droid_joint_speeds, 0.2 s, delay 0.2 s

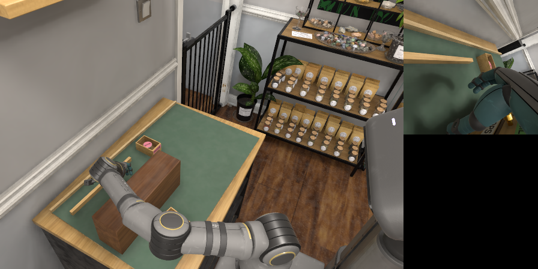R joints -38 80 -75 66 39 60 47, 599 -79 68, -18 -9 -98, 43 -90 1, 66, tips 13 0 105, 18 78 106, 4 79 106. Torso joints 482. Base. Camera 100 429 939, 29 -68 -68, -89 -45 7

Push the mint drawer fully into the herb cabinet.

[-0.02, -0.02, 0.00, 0.05, 0.00, -0.02, -0.02, 0.18, 0.000, 0.000, 0.000, 0.000, 0.000, 0.000, 0.000, 0.000, 0.000, 0.000, 0.000, 0.000, 0.00]
